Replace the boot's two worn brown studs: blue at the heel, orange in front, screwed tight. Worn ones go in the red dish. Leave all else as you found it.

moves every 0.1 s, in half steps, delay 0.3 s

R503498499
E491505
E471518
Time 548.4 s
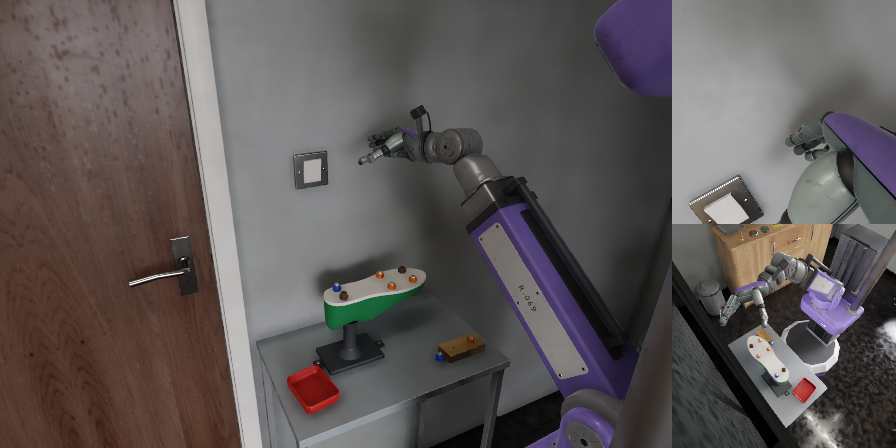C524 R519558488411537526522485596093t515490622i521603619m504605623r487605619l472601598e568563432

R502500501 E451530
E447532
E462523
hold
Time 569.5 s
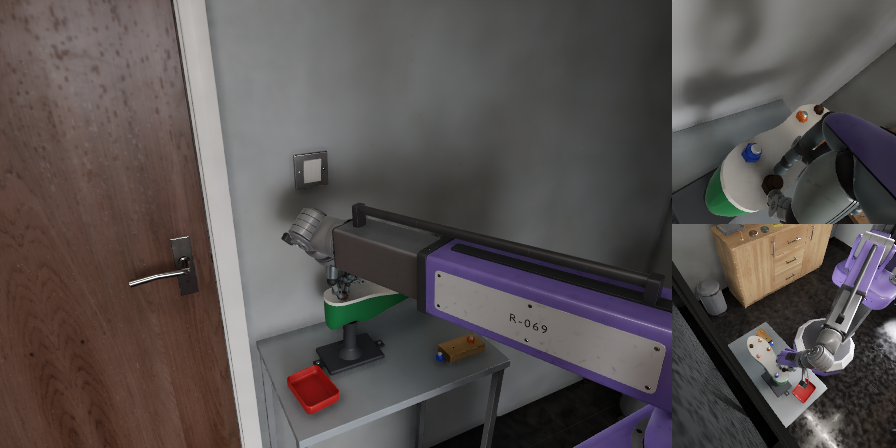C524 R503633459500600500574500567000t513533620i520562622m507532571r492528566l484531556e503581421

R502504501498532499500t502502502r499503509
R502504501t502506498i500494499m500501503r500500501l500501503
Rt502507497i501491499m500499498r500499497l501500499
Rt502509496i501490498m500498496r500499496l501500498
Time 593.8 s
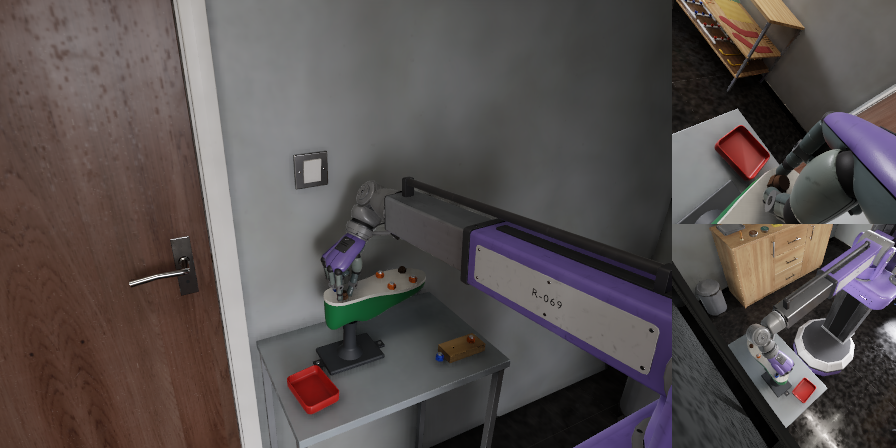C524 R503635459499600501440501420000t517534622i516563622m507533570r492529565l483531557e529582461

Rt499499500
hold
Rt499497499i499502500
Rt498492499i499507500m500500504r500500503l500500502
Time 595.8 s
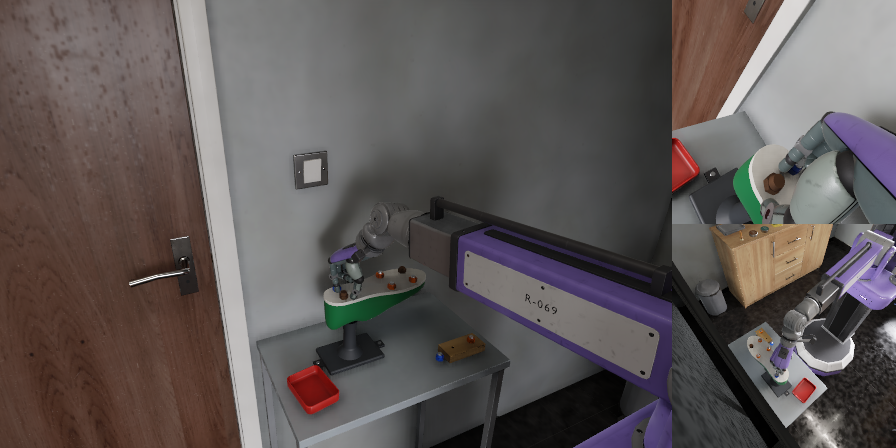C524 R504633459501600498439502579015t515524622i515571623m506536587r492531578l482532570e537581420

R500498500502616499500
R500500500503618497500
R500500500503620497500
R502502501501620496500
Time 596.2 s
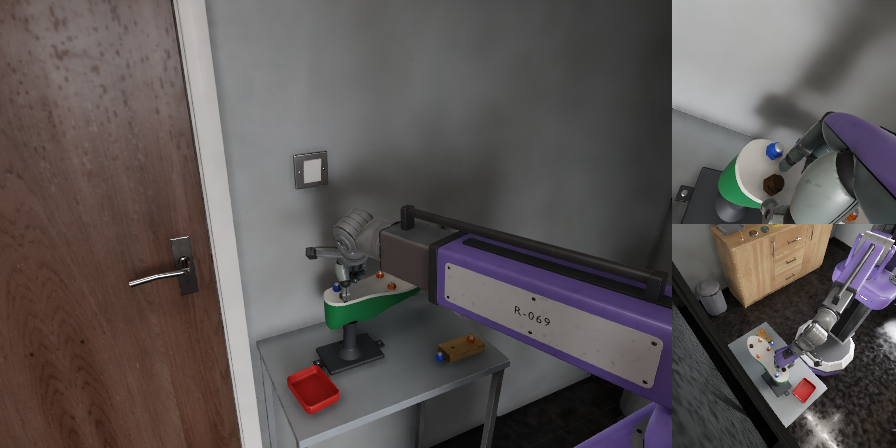C524 R503633459499600498514502599015t515524622i515571623m506536587r492531578l482532570e521581413

R502502501501606498500t500502500i500499500
R502502501499576498500t500504500i500497500
R502500499499546498500
Rt500504500i500497500
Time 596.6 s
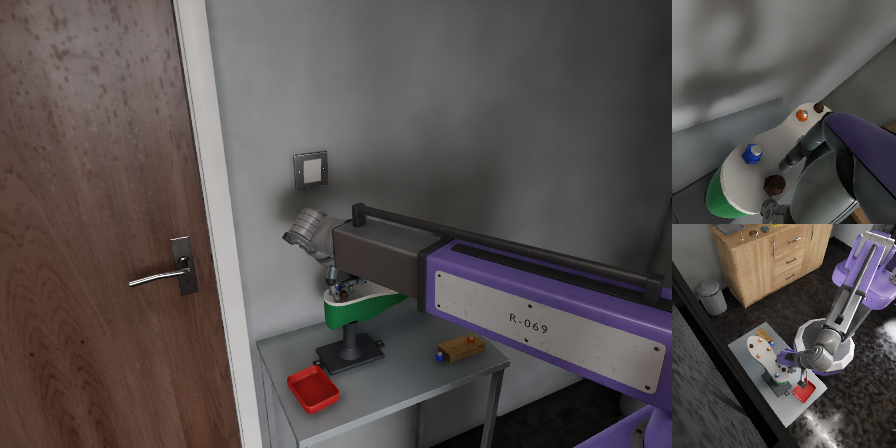C524 R503634460499600500581501559014t515524622i515571623m506536587r492531578l482532570e502582422

Ri500497500
Rt500503501i500496500
Rt500503500i501496499
Rt500504500i501495499
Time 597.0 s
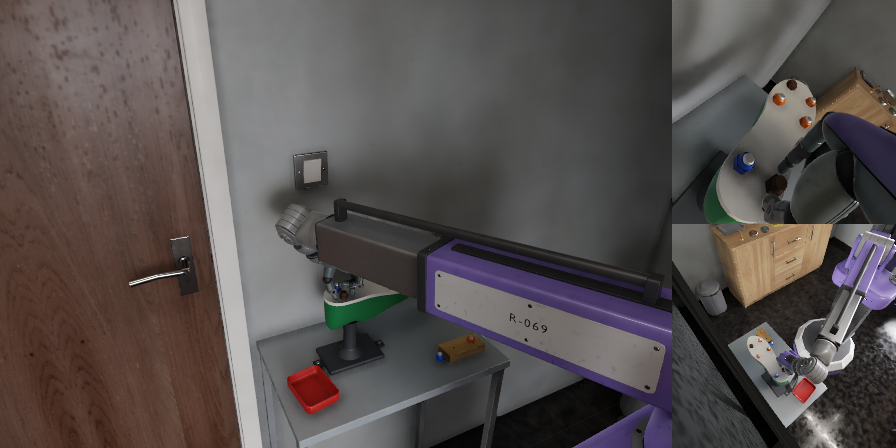C524 R503634459500600500591500542008t515529622i515567623m506536587r492531578l482532570e498582427

R502498501t500505500i500499500
R502498501500498500500t500499500i499504501
R502498501500484500500t501505498i500501500m500500499r500500499l501500500
R502498499500466500500t501511496i501493499m500498496r500499496l501500497
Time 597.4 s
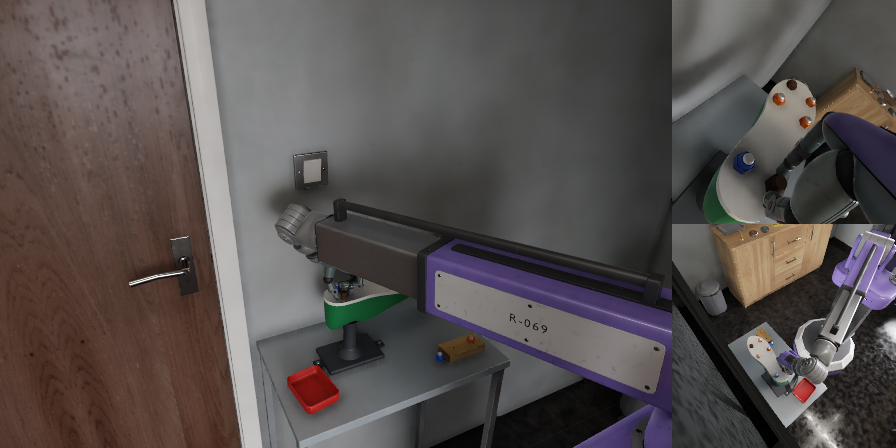C524 R503634459500600500591500542003t515532622i516563622m506536587r492531578l482532570e498582427

R502498499500434500500t502516494i502487497m500498496l502499496
R502498499499406502500m500498496r500499496
R504498499499388502500t501517494i502486496m500498496r500499496l502499496
R504498499501384502500m500498496r500499496l501499496
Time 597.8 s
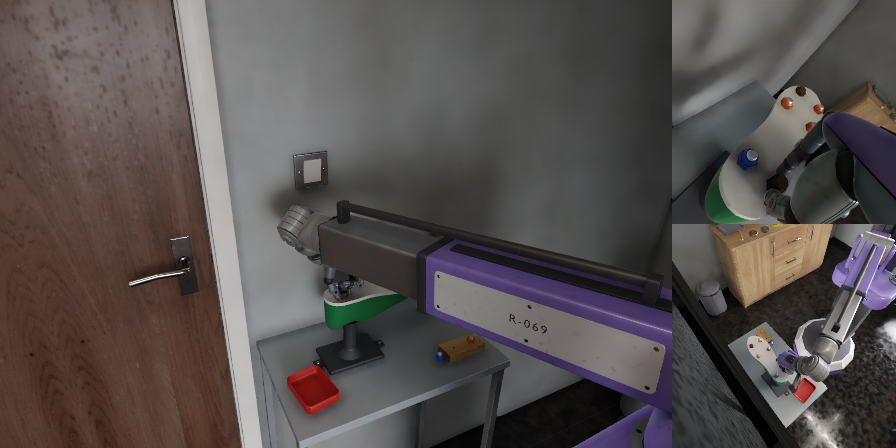C524 R503634460501600499579500561000t516534621i516562622m506535584r492530575l482532568e501582422

R504498499501384502500m500499496r500499496l501499496
R504498499501384502500t501517494m500499496r500499496l501499496
R504498501501382502500m500499496r500499496l501500497
R504498501501384502500m500499496r500499496
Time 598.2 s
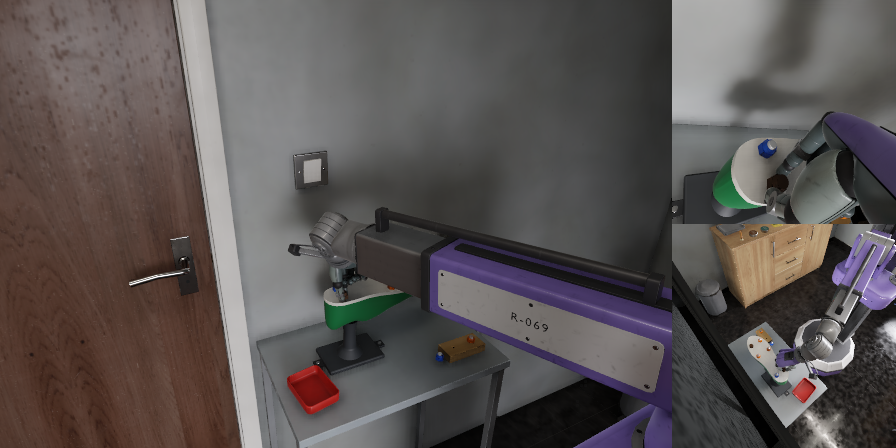C524 R503634459501600498512501599000t516535621i516562622m506533579r492529572l483530563e520582413

R504498501501384502500m500499496r500499496l500501499
R504498501501386504500
R503498503499382504500i502485496m500500497r500500497l500501499
R501498502499384504500
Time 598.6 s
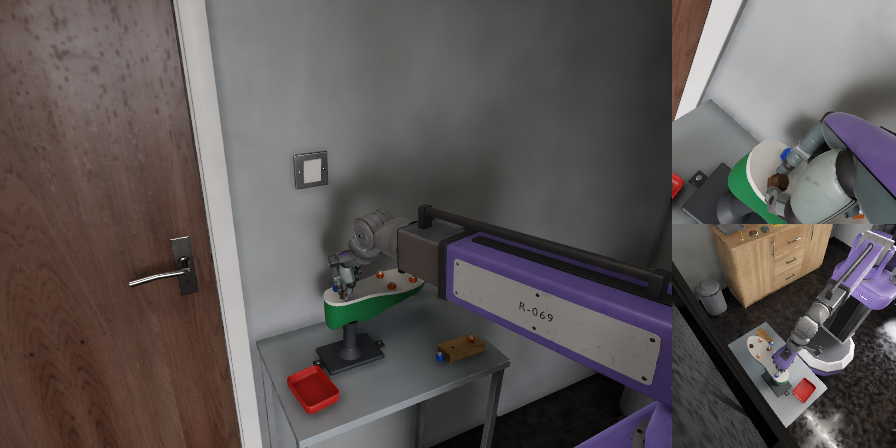C524 R503635459502600500437502578000t516535621i516563622m507532574r492528568l484530559e536582419

R501498502499382504500
R501498502498384501500t500515494m500501498r499501498l500500499
R501498502498382501500
R502498501498382501500
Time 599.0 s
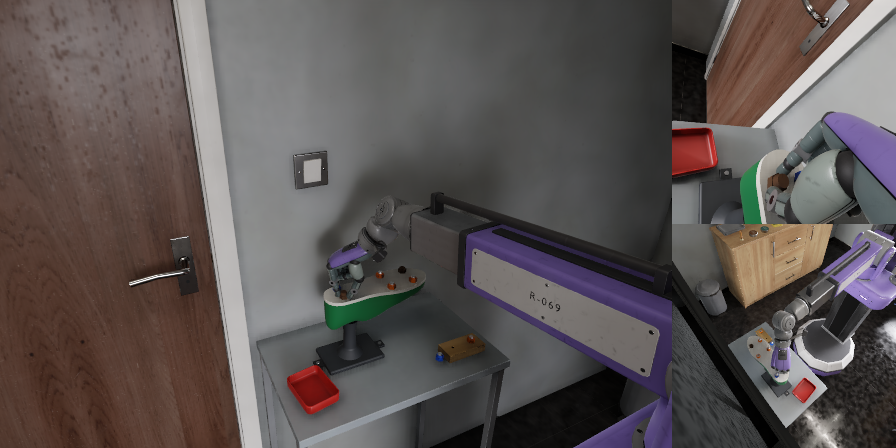C524 R503634459501600501400501509000t516535621i516563622m507532572r492528566l483531558e542582437

R500498500498382499500
R500498500498388499500t501512496i502488497r500500498
R500496500496424499500t501505498i501495499r500500499
R500494500496466499500t501500500i500501500r500500501
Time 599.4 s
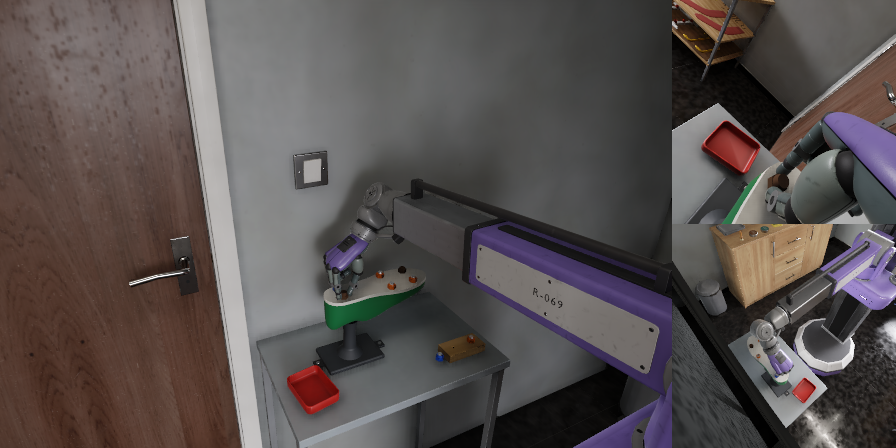C524 R503634459500600502425501434000t515535621i516563622m507533570r492529565l483531557e533582457

R502494499498490499500t499500500r500500501
Rt499500500i500501500
Rt499500499i500501500
Rt500498499i500503500
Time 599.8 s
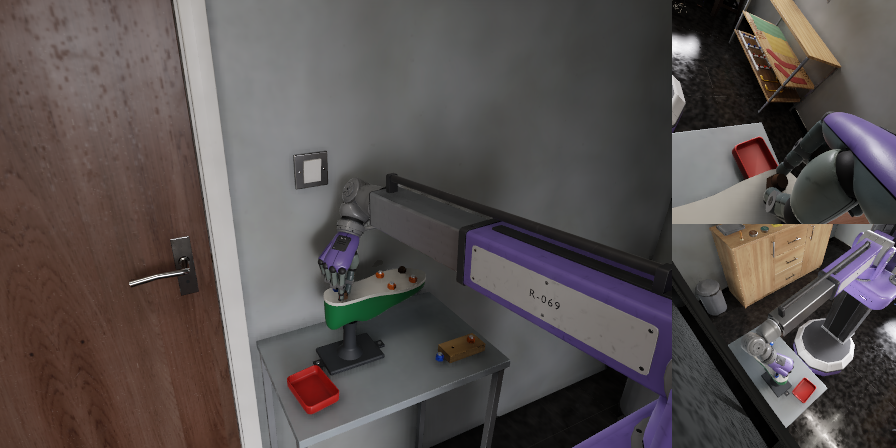C524 R503634460499600500452500412000t516533622i516565622m507533570r492529565l483531556e526582463

Rt499493499i499506500m500500503r500500503l500500502
Rt499491500i499506500m500501510r500500505l500500505
Rt500493501m500501507r499502508l500501510
R502498499500522500500t500497501m500500507r499502508l499502508
R502496499500564500500m500501506l500501508
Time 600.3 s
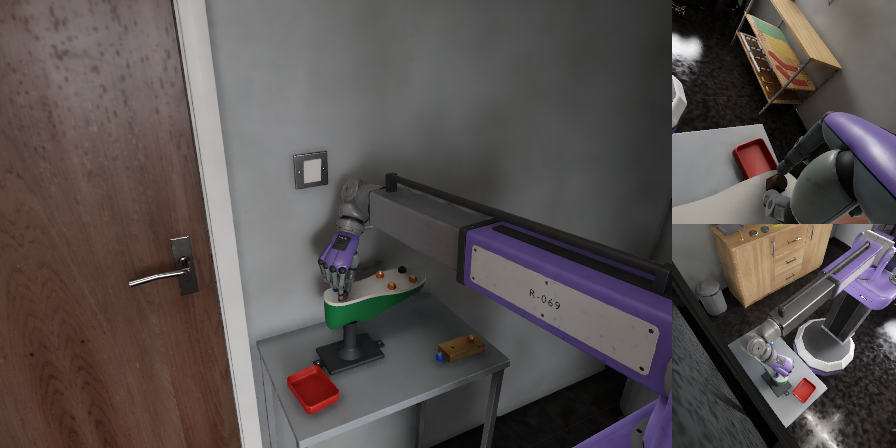C524 R503634460500600500453500412007t515529621i515569622m507533572r492528567l483531558e525582464

R502494499500600500500i500499501m500501506r500501503
R502492499500616500500m500501503r500501502l500501504
R502494499502618501500i500499500m500501503
R503494497502618501500m499501502
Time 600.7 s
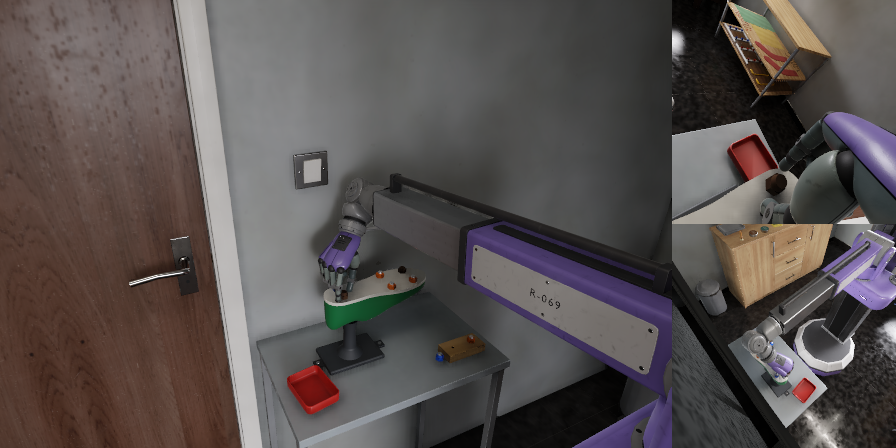C524 R503634460500600500430500428014t515524622i515572622m507534582r491530576l482532568e533582458

R503496497501618502500l500500501
R502496499503618503500m500502502
R502498499504618501500
R501496496502620501500m500501501
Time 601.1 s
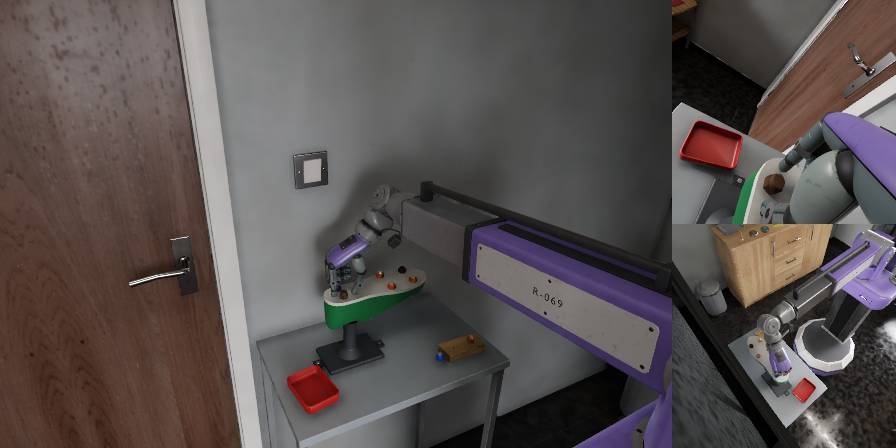C524 R503633460502600499400502501014t515524622i515571623m506535585r491532578l482532570e542581438

R499496498502618501500
R499496498504616499500
R500496500504618499500
R500496500502620499500
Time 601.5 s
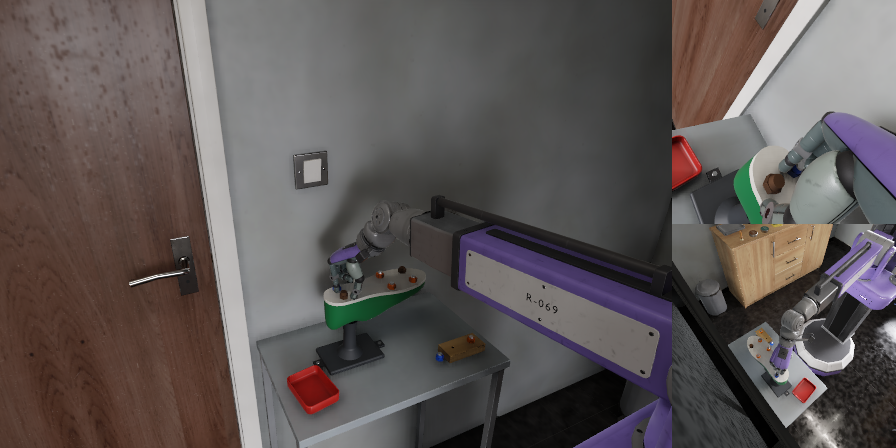C524 R504633459500600498433502574015t515524622i515571623m506536587r491532578l482532570e537581419

R500496500503618497500
R500498500503620497500
R502500501501618496500
R502502501501618498500
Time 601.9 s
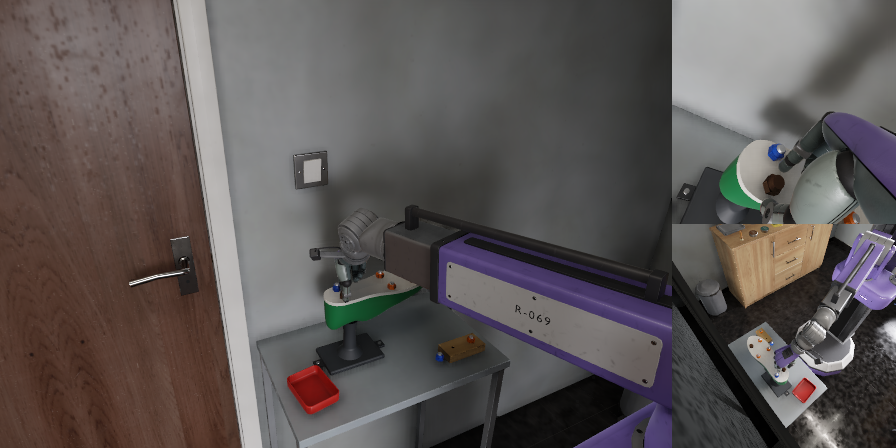C524 R503633459499600498508502600015t515524622i515571623m506536587r491532578l482532570e519581413

R502502501499618498500
R500502500499620498500
R500500500499604498500t500504500i501494500
R502500501499578498500t500506500i501492499
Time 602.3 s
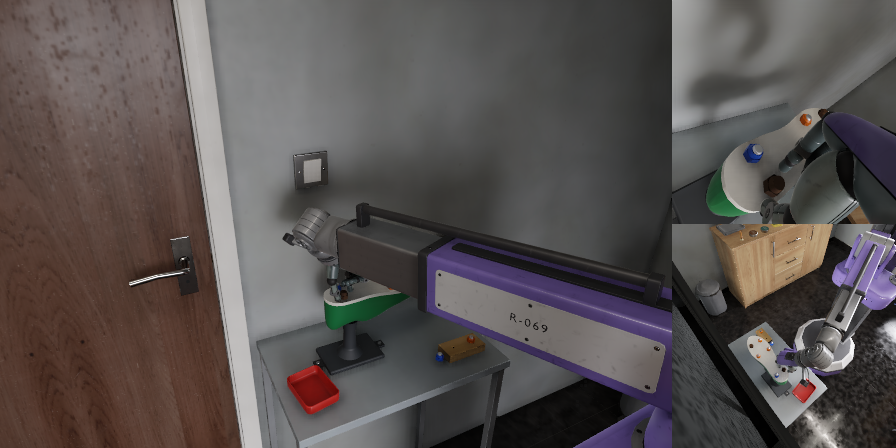C524 R503634459499600500578501562015t515524622i515571623m506536587r491532578l482532570e501581424

R504500501499546498500
R502500499498520499500t500505500
Rt500505500i499500500
R502498499t500505500i499505501
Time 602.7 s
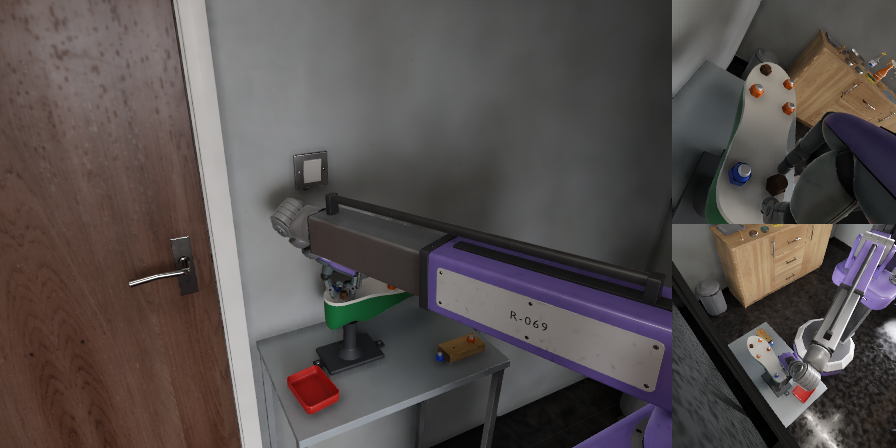C524 R503634460499600501600501503007t515528622i516564622m506536587r491532578l482532570e493582437

Rt500505500
Rt500505498i500498500m500500499l501500500
Rt501511495i502489498m500498496r500499496l501500497
Rt502516493i503483496m500498496l502499496
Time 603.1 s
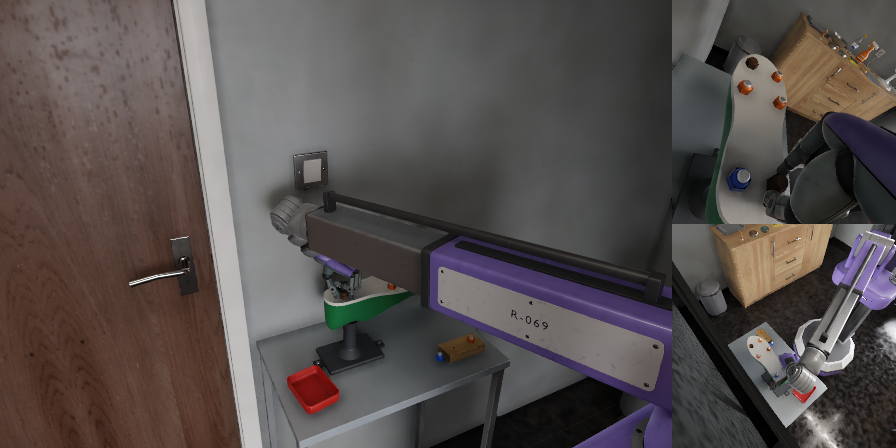C524 R503634459500600500600500498004t515532623i515566623m506536587r491532578l482532570e493582438

R504498499500498500500i502487497m500498496r500499496
R504496499500486500500t502517494i502487497m500498496r500499496l502500496
R504496499500466500500m501498496r500499496l501499496
R504496499500434500500m501499496r500499496l501499496
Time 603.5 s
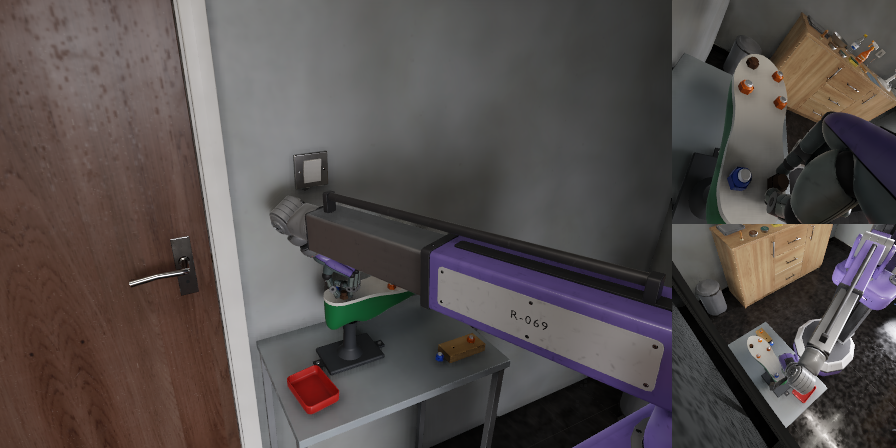C524 R503634459500600500600500498000t515534622i516562622m506535583r491531575l483531567e493582438

R504498499500404500500m500499496r500499496l501499496
R504498499502388501500m500499496r500499496l501500497
R502498499502382501500t502517494m500499496r500499496l501500497
R502498499502382501500i501489497m500499496r500499496
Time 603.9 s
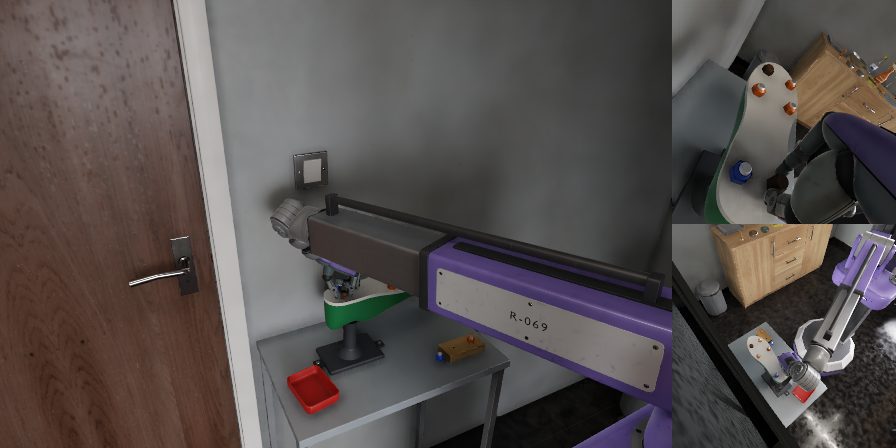C524 R503634459500600499595501530000t515534622i516562622m507533578r492529571l483530562e497582428

R502498499502382501500
R504498499501382502500t502517493m500500497r500500496l500501499
R504498501501382502500
R504498501501384502500
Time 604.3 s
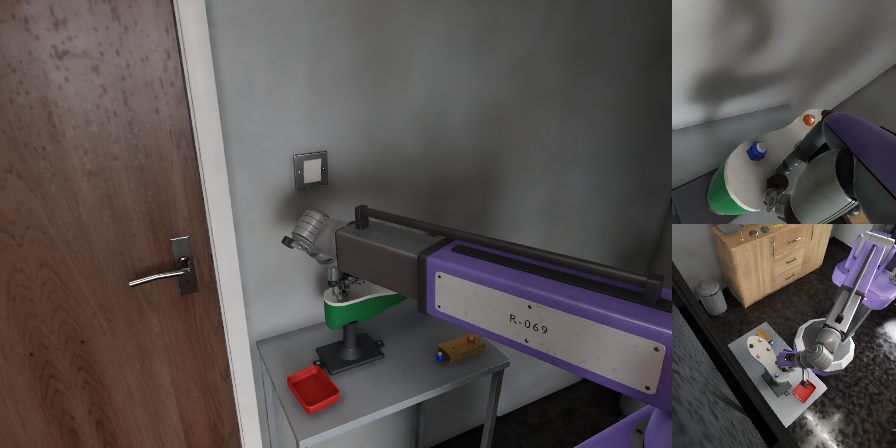C524 R503634459501600499544501590000t516534622i516562622m507532574r492528567l484530558e514582415

R504496501501386502500i502486496m500501498r500501497
R504496501501388504500t500515494
R503496503499388504500
R503498503499386504500
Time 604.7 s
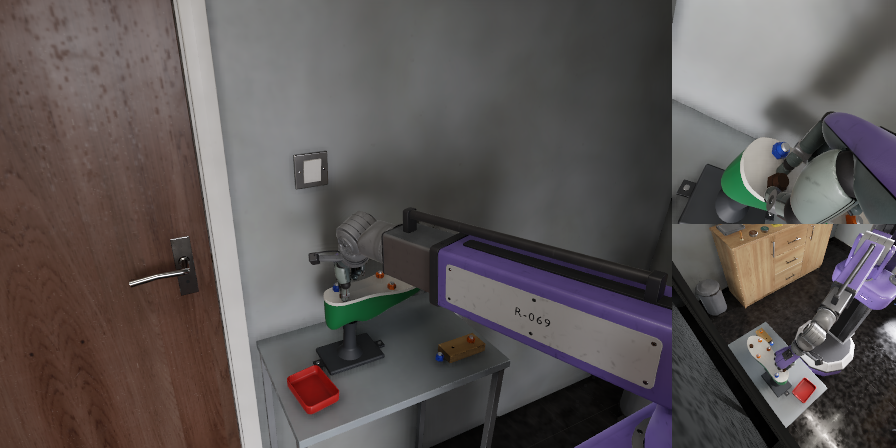C524 R503635459502600499466502594000t516535621i516563622m507532571r492528565l483531557e532582416

R501498502499382504500
R502496501499380504500
R502496501499382502500
R500496500498382501500
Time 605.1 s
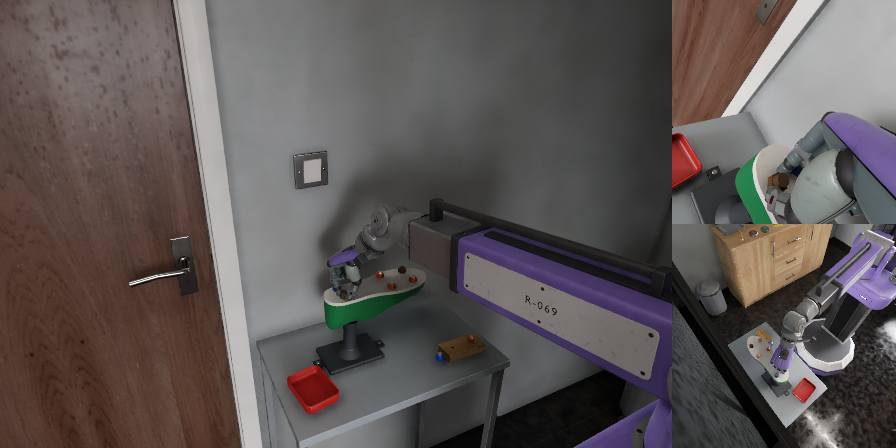C524 R503635459502600500410502543000t516536621i516563622m507533570r492529564l483531556e542582431

R500496500498382501500
R500498500496380501500
R500498500498384499500t502513495i502487497
R500496500498414499500t501506498i501494499r500500499
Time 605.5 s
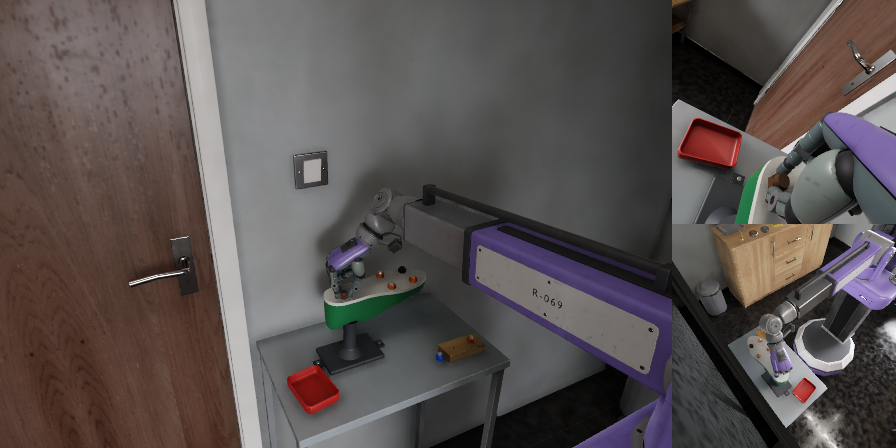C524 R504634459501600502407501464000t515535621i516563622m507533570r492529564l483531556e538582452

R501494498498456499500t500499500i500500499r500500501l501500500
R502494499i500501500r499500500l500500499
R502494499t499500500i500501500r500500499l499500500
Rt499500499i500501500r500500499l500500501
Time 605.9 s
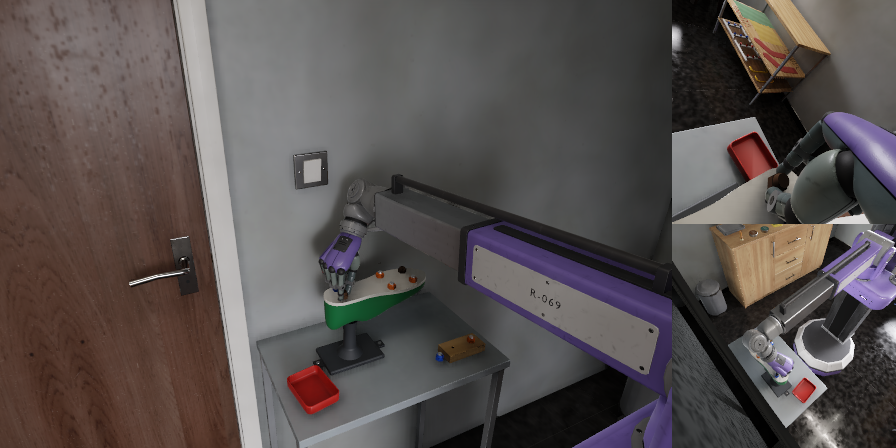C524 R503634460499600501450501413000t516534622i516563622m507533570r492529564l483531556e526582463

Rt500499499i500502500l500500501
Rt500496499i500504500
hold
Rt500496500m500500503r500500503l500500502
